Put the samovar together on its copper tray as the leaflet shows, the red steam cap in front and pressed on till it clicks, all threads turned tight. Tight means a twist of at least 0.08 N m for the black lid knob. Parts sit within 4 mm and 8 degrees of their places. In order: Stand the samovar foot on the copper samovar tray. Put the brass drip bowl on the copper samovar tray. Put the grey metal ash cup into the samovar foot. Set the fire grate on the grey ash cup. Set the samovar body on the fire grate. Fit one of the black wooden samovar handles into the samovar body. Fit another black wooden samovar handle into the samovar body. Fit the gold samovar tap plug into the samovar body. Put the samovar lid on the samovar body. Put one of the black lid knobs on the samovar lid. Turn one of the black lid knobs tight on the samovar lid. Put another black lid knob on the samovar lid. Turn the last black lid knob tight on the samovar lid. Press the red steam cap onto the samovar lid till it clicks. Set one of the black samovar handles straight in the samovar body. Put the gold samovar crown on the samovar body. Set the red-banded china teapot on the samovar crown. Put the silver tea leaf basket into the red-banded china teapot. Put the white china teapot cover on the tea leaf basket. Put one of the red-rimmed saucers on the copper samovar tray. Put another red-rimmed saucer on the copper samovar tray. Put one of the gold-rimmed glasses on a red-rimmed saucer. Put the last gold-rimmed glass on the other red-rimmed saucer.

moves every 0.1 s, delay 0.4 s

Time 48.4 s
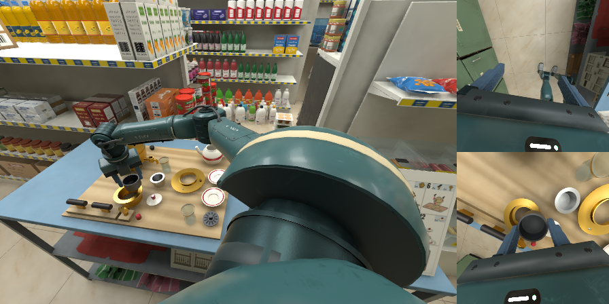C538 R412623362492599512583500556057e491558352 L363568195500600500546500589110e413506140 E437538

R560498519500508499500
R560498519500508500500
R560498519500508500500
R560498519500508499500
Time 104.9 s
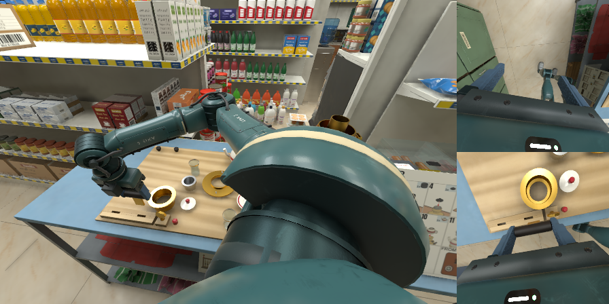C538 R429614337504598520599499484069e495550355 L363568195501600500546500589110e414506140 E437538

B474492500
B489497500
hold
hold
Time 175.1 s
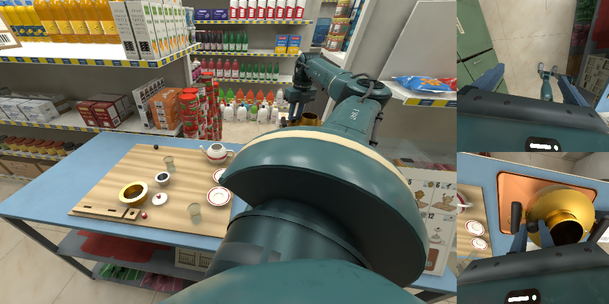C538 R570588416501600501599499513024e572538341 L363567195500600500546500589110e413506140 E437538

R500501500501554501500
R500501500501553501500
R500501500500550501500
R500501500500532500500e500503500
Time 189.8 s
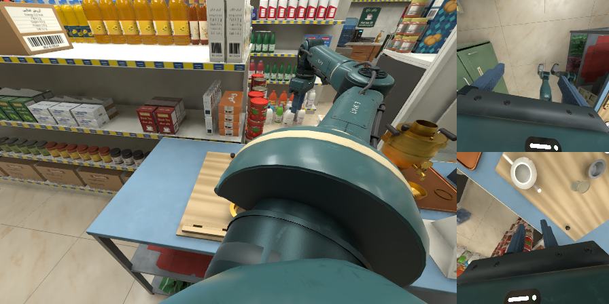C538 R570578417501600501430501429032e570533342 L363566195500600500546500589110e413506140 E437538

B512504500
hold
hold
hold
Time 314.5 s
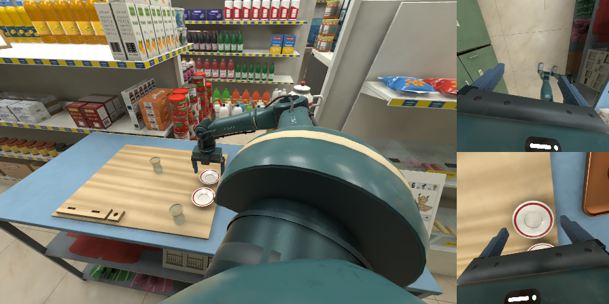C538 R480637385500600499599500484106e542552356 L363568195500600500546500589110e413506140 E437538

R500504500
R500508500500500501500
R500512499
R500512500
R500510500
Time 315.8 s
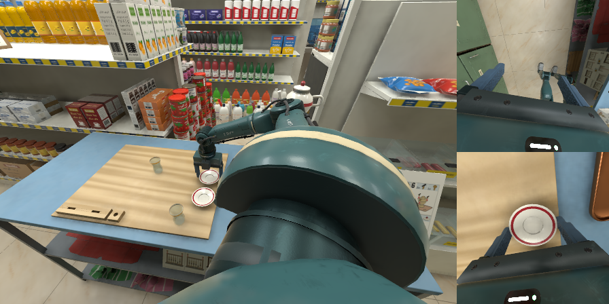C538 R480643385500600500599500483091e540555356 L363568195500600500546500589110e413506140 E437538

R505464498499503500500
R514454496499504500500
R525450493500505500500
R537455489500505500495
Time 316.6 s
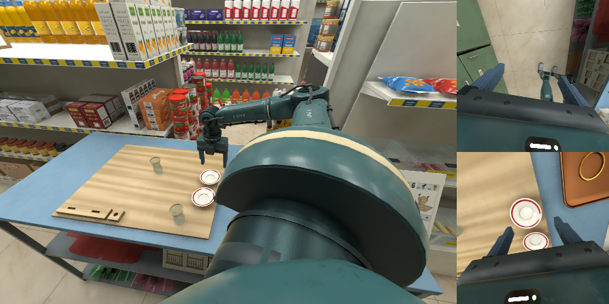C538 R487620383499600500597501477083e551545354 L363568195500600500546500589110e413506140 E437538

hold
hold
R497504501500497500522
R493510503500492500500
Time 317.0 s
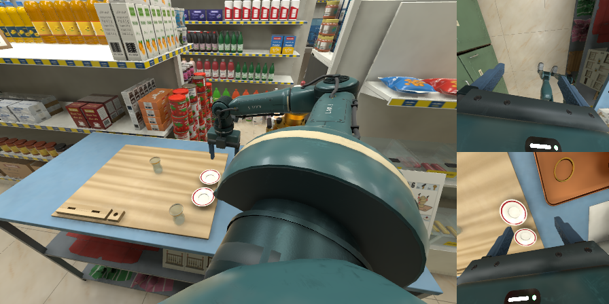C538 R496613380500600500596500474085e562539348 L363568195500600500546500589110e413506140 E437538

R485519505500485500500
R479527506500479500500
R475533506500474500500
R475536507500473500500
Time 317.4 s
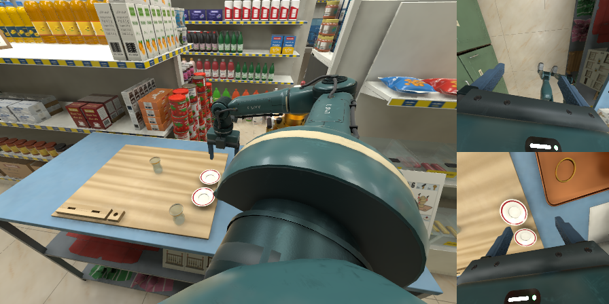C538 R496615380500600499597500477092e561539349 L363568195500600500546500589110e413506140 E437538

R478533505500476500500
R484526504501481500500
R491518503501487500500
R495511502500492500500
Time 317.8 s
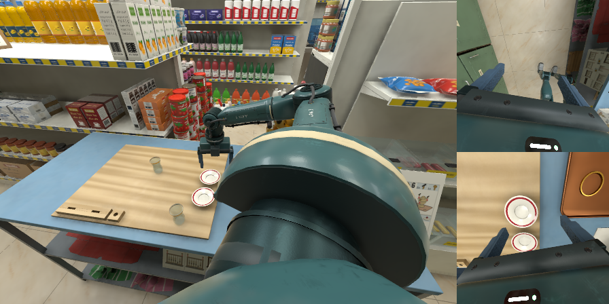C538 R487626383500600499600500509107e552545353 L363568195500600500546500589110e413506140 E437538

R498505501
R500502500500499501500
hold
hold
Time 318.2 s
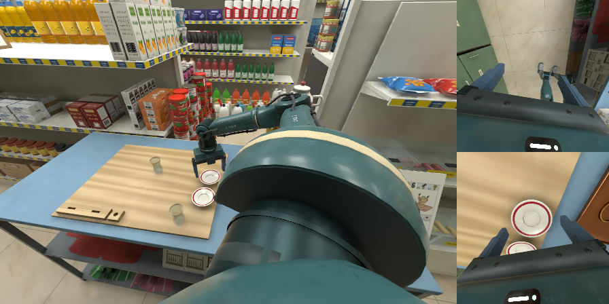C538 R481637385501600499594500533107e543551356 L363568195500600500546500589110e413506140 E437538

hold
R499504500501500500500
R499507500
R500509500
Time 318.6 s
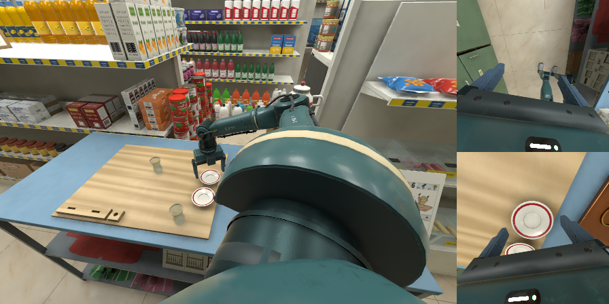C538 R481637385500600499594501535107e543552356 L363568195500600500546500589110e413506140 E437538

R500509500
R500510500
R500509500
R500507500
R500504500
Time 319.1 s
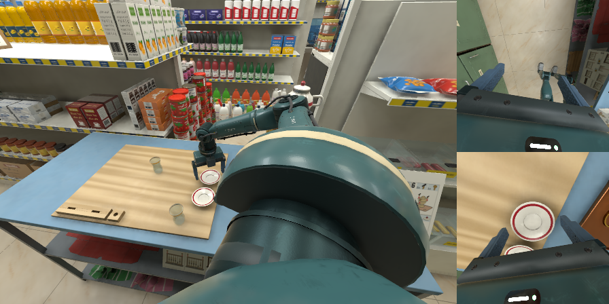C538 R481640385500600500594500535107e542553356 L363568195500600500546500589110e413506140 E437538

hold
hold
R500500500500500500478
hold
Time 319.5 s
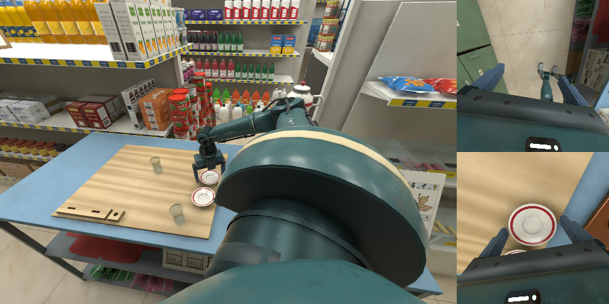C538 R481644385500600500594500535107e541554356 L363568195500600500546500589110e413506140 E437538

hold
hold
hold
hold
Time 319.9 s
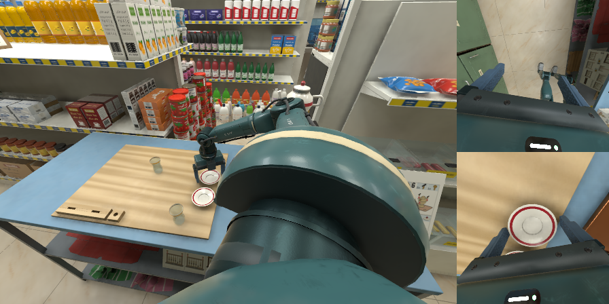C538 R481644385500600500594500535100e541554356 L363568195500600500546500589110e413506140 E437538

R500499500500500500492
R500497500
R500493500
R499488500
R499485500
R500489500
hold
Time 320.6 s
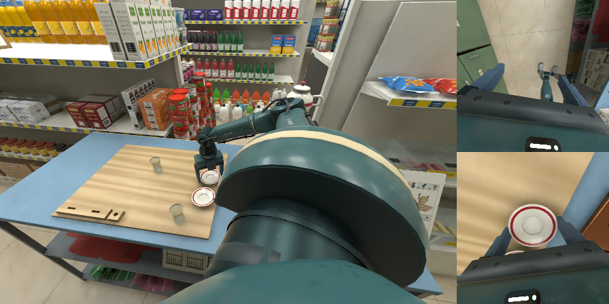C538 R481644385500600500594500535091e541554356 L363568195500600500546500589110e413506140 E437538

hold
R500500500
hold
hold
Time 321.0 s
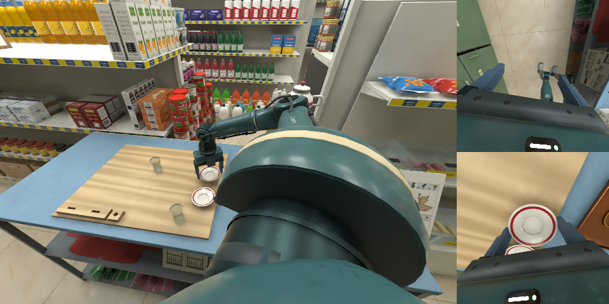C538 R481639385500600500594500535091e542552356 L363568195500600500546500589110e413506140 E437538

R501494500
R503486500500501500500
R510473498500503500500
R519465495500504500500
R534463490500505499500
R546467486499505499500
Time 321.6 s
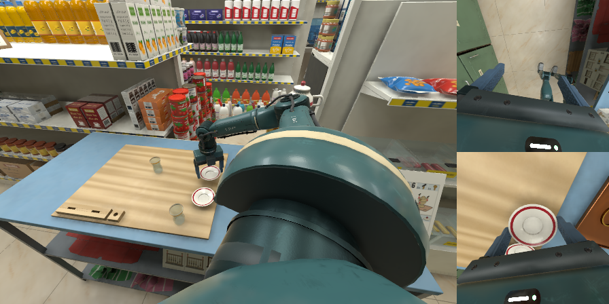C538 R481637385500600500594500535091e543552356 L363568195500600500546500589110e413506140 E437538

R554474484499505500500e546470474
R557481483499506500500
R559486483500506500500
R560489483500505500500
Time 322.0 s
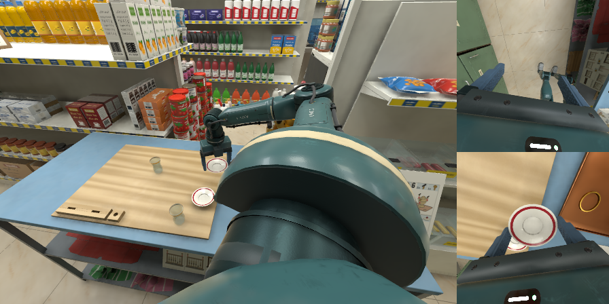C538 R491623382500600500596500529091e553544353 L363568195500600500546500589110e413506140 E437538

R561489482499506500500e533473458
R560489483499506499500e530478456
R561490484500506499500e527481454
R560490486500505500500e522485455
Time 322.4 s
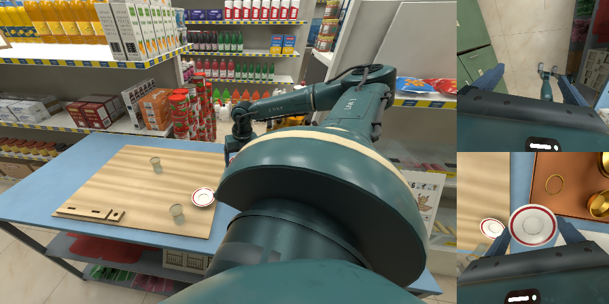C538 R515615374500600500598500521091e571531340 L363568195500600500546500589110e413506140 E437538

R561490490500505500500e518486456
R562490494499506500500e514492461
R563489500499506499500e511497468
R562490505500506499500e508501476
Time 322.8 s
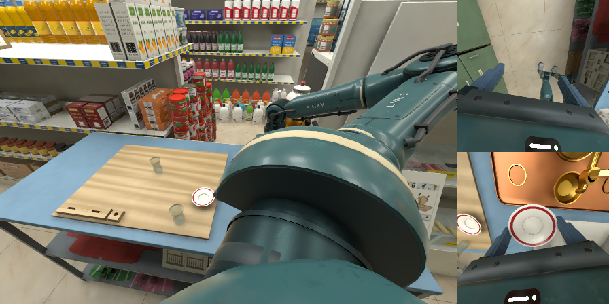C538 R541611367500600500599500513091e585521321 L363568195500600500546500589110e413506140 E437538

R559491513500506499500e505504488
R559493521500506500500e503509500
R554503526500505500500e501515514
R549516527500505499500e500522521
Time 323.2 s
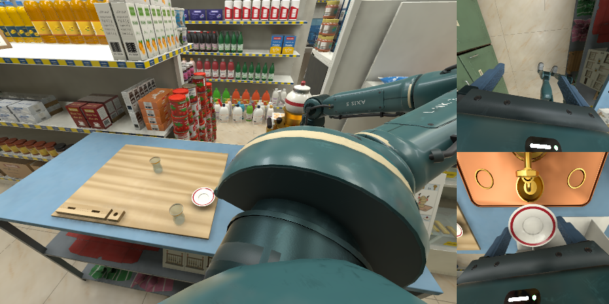C538 R566606366500600500600500505091e591518305 L363568195500600500546500589110e413506140 E437538

R539534524500506499500e498528525
R528548518501506499500e497532525
R517555511501505499500e497535521
R510555507501505499500
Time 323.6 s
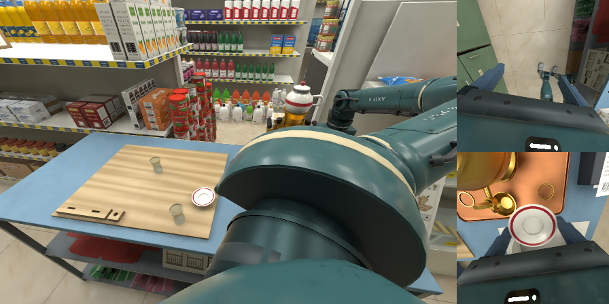C538 R591606374499600500600501496091e593522304 L363568195500600500546500589110e413506140 E437538

R504548504501504499500
R500537502500503499500
R499525501500502499500
R499515501
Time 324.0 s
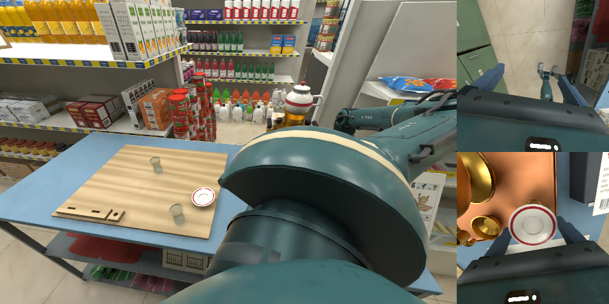C538 R602626380499600500599501488091e592535313 L363568195500600500546500589110e413506140 E437538

R499507500500501500500
hold
hold
hold
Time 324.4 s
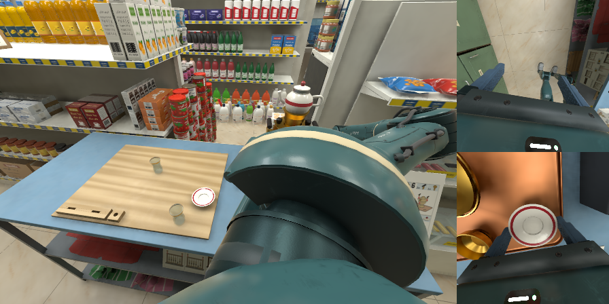C538 R602640381500600500599500484091e590545319 L363568195500600500546500589110e413506140 E437538

hold
R501501500
R501503500
R500504500
R500504500501500500500
R500504500
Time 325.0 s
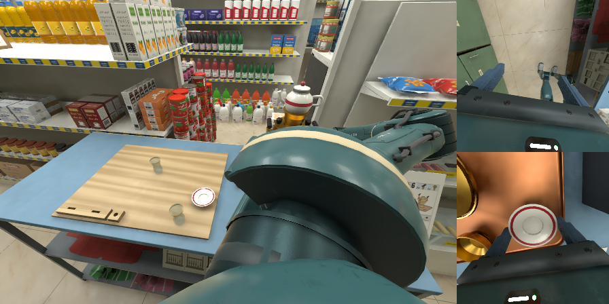C538 R602641381500600500599500483091e589546319 L363568195500600500546500589110e413506140 E437538

R500505499
R500505500
R500504500
R500503500
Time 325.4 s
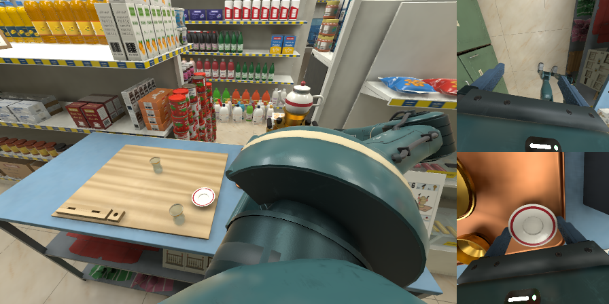C538 R602643381500600501599500483091e589547319 L363568195500600500546500589110e413506140 E437538

R500503500
R500503500
hold
R500500500
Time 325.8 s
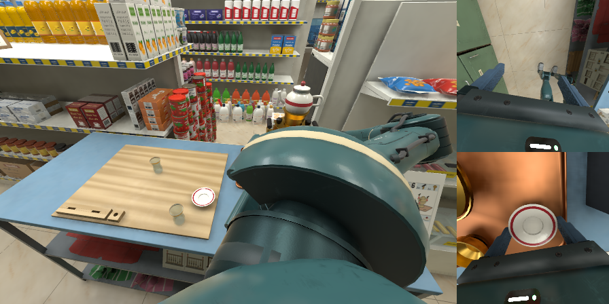C538 R602645381500600501599500483091e589548320 L363568195500600500546500589110e413506140 E437538

hold
hold
hold
hold
hold
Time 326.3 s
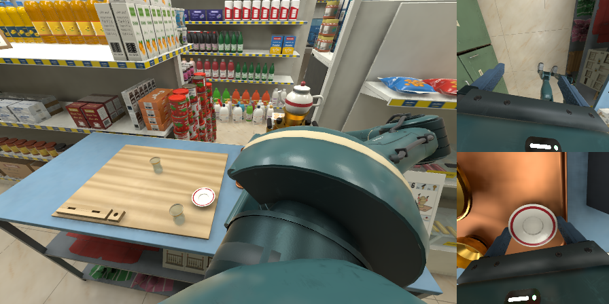C538 R603645381500600501599500483091e589548320 L363568195500600500546500589110e413506140 E437538

hold
R499500501500500501510
R500500501500500501509
R500500500500500500500
hold
R500499500
R500497500
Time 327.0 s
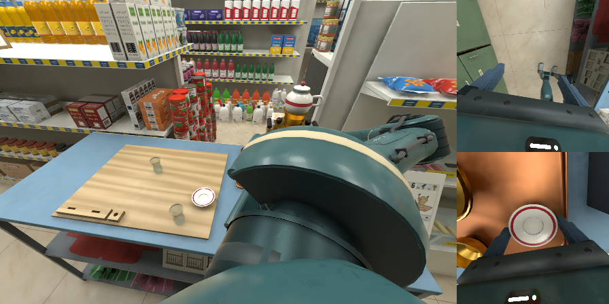C538 R602645381500600501599500483096e589548320 L363568195500600500546500589110e413506140 E437538

R500494500
R500489500
R500482500500500500506
R500470500500497500500
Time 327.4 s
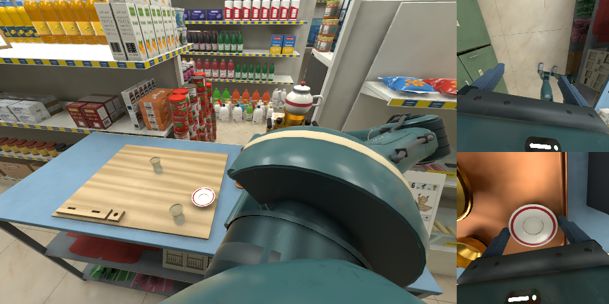C538 R602645381500600501599500483100e589548320 L363568195500600500546500589110e413506140 E437538

R500457500500494500500
R500446500500491500500e505470487
R499440499499490500500e504471485
R498437498499490500500e503472484
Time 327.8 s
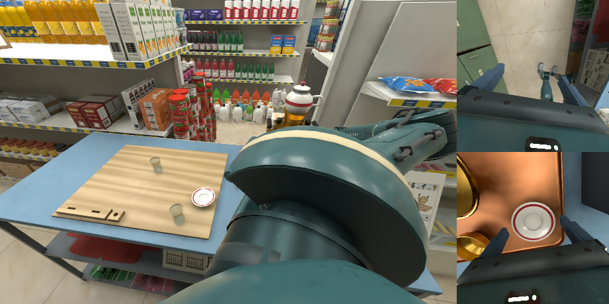C538 R602639381500600501599500484106e590545319 L363568195500600500546500589110e413506140 E437538

R495436497500490500500
R488439493500490501500
R479444487499490501500
R466462479499490500500
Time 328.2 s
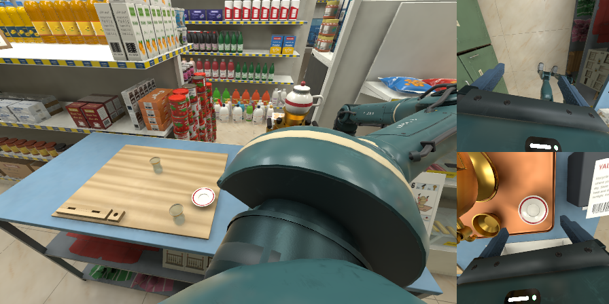C538 R602619381500600501600500495106e591533314 L363568195500600500546500589110e413506140 E437538

R456480474499491500500e503487474
R461495478500493501500e513523478
R472502486500495501500e518550484
R480505492500497501500e513550493
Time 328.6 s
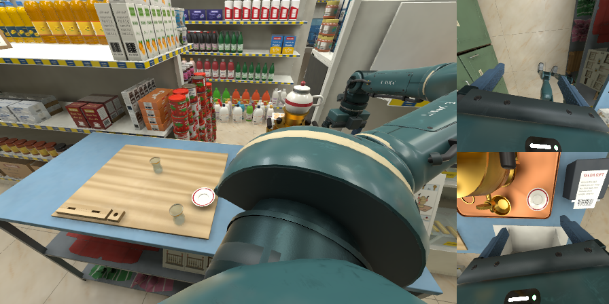C538 R595591377500600500599500511106e591520306 L363568195500600500546500589110e413506140 E437538

R480504494500497500500e506532498
R479504493499497500500e502518501
R472505491499496500500e501511502
R457509490500493500500e499507508
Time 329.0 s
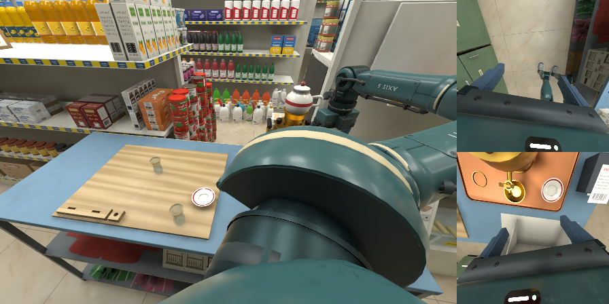C538 R581589369500600500598500521106e595526296 L363568195500600500546500589110e413507140 E437538

R443512489500491500500e497503515
R438513490499490501500e495504523
R436512492499490501500e492503531
R437512495500490500500e488501538
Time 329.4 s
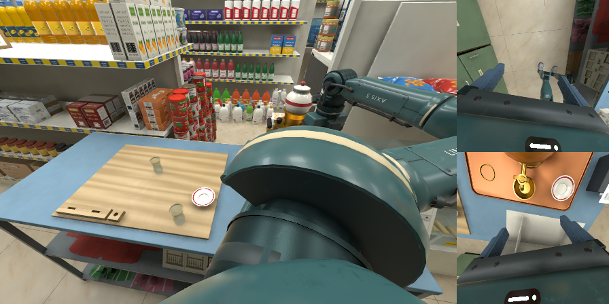C538 R570591366500600500597500526106e597536296 L363568195500600500546500589110e413507140 E437538

R437513495500490500500e483502543
R437513496500490501500e477505547
R437512496500490501500e473506548
R437512496500490501500e467505549
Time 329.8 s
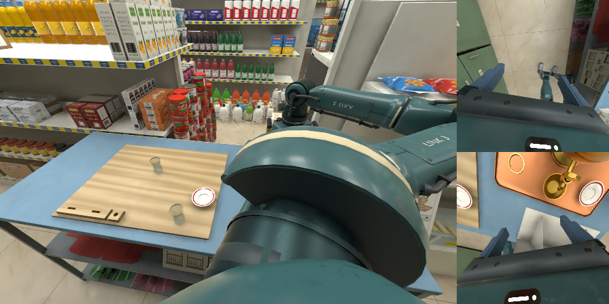C538 R544596362500600499592500540106e595537305 L363568195500600500546500589110e413506140 E437538

R438514495500490500500e460507549
R438517496500490500500
R440523496500490500500
R445531496500490501500
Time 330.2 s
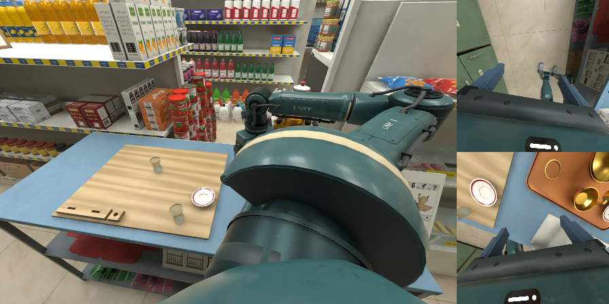C538 R517601360500600500585500553106e586538325 L363568195500600500546500589110e413506140 E437538

R451538497500490501500
R462545498500491501500
R473547498500492500500
R484543499500493500500
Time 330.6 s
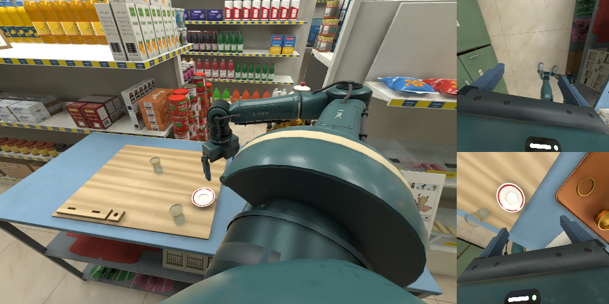C538 R492610359501600499576500565106e567541345 L363568195500600500546500589110e413506140 E437538

R493534500500494501500
R498523501500496501500
R500513500
R500505501
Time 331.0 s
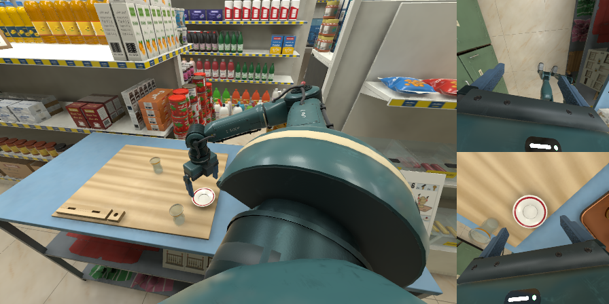C538 R477629357501600499567500574106e548546355 L363568195500600500546500589110e413506140 E437538

hold
hold
hold
hold
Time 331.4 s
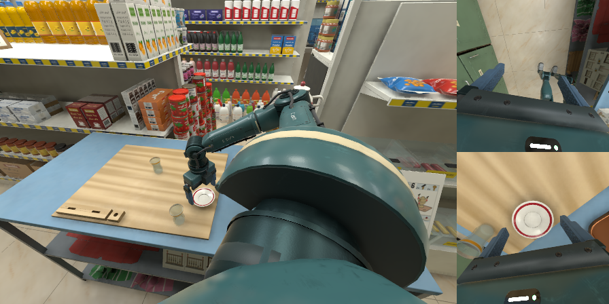C538 R476637358501600499564501577106e543549357 L363568195500600500546500589110e413506140 E437538

R500504500501499500500
R501508500
R501510500
R500509500
R500509500
R500510500
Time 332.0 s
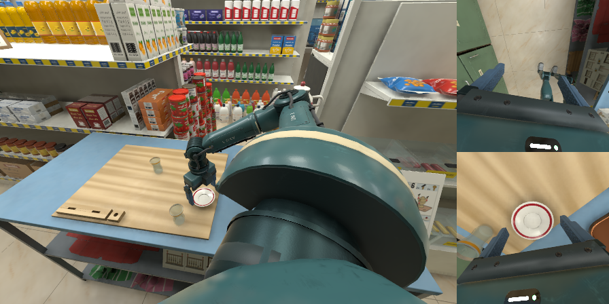C538 R476639358500600500563500577106e542549357 L363568195500600500546500589110e413506140 E437538

R500507500
R500504500500500500479
hold
hold
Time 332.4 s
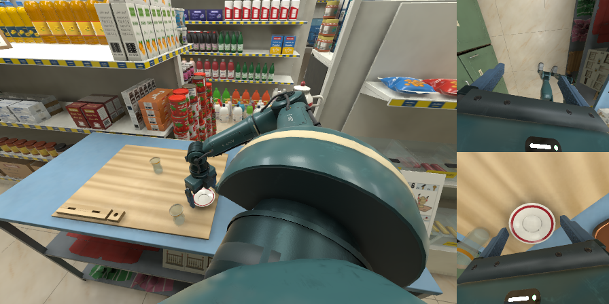C538 R476643358501600500563500577106e541550357 L363568195500600500546500589110e413506140 E437538

hold
R500499500
R500494500
R501489501500500500492
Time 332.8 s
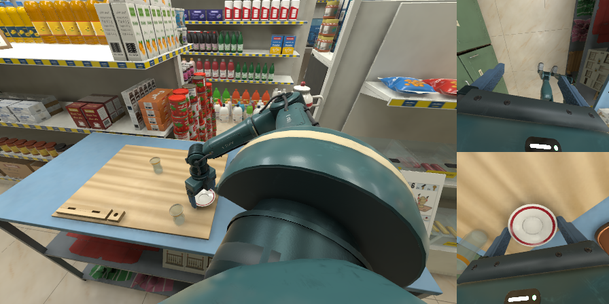C538 R476644358501600500563500577092e540551357 L363568195500600500546500589110e413506140 E437538

R511486508
R524486517
R538488525
R546490531
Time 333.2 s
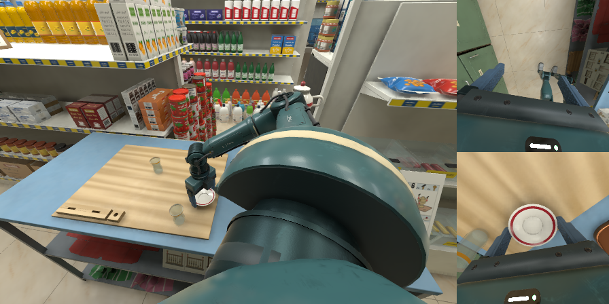C538 R476644358501600500563500577091e541551357 L363568195500600500546500589110e413506140 E437538

R550492534
R549494533e530489485
R550495533e527493486
R550497534
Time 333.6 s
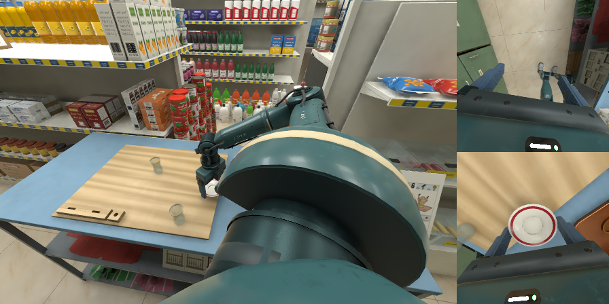C538 R485638364500600500563500578091e550547354 L363568195500600500546500589110e413506140 E437538

R547500533
R544505529
R536509524
R526512517
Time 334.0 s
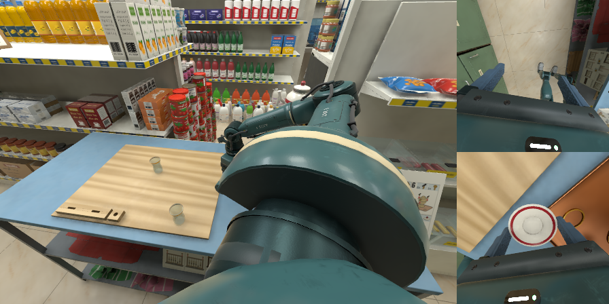C538 R509634380500600499563500577091e563542348 L363568195500600500546500589110e413507140 E437538

R514513510
R506511505
hold
R500502500
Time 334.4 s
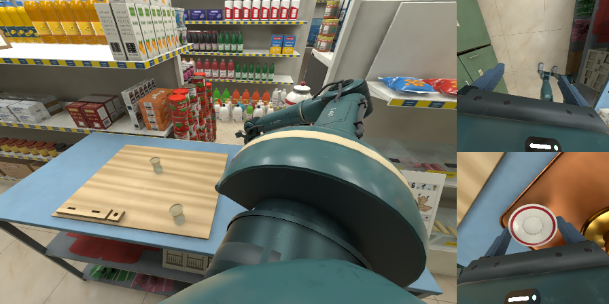C538 R526637391500600500563500577091e567540345 L363568195500600500546500589110e413506140 E437538

hold
hold
hold
R500500500
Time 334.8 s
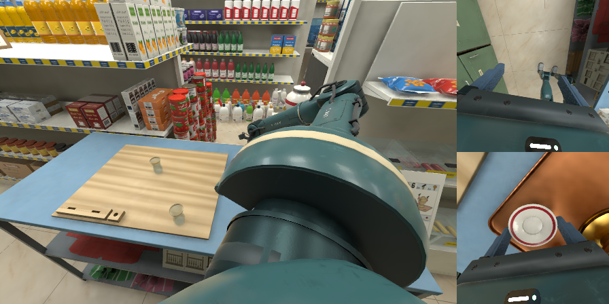C538 R529641393500600500563500577091e565541346 L363568195500600500546500589110e413506140 E437538

R500502500
R500505500
R499505499
R499505499500501501500
R500505500
R500505500500500500500
R500504500
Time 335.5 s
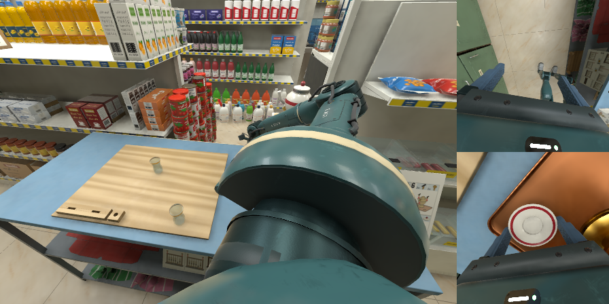C538 R529642393500600500563500577091e565541347 L363568195500600500546500589110e413506140 E437538

R500503500
R500503500
R500503500
R500500500
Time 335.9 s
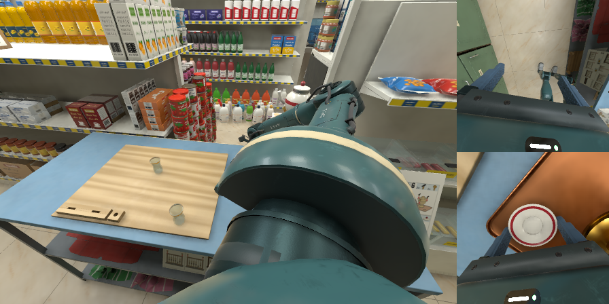C538 R528644393500600500564500577091e564541347 L363568195500600500546500589110e413506140 E437538

hold
hold
hold
hold
